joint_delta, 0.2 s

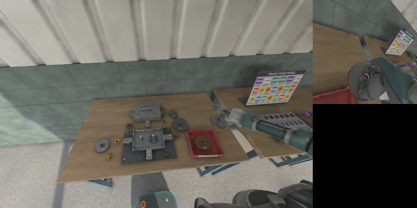R joints 37 84 -68 98 35 -44 87, 475 -502 958, 7 4 -100, 75 -66 2, 14, tips 17 26 108, 17 67 109, 6 45 62, -10 43 56, -22 42 51. Torso joints 848. Base. Head -8 47. Camera 132 -19 1569, 67 -9 -73, -14 -99 0

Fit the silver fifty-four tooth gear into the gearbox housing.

R494487507572458451529486t504526484i506474482m500500500r499500500l500500500
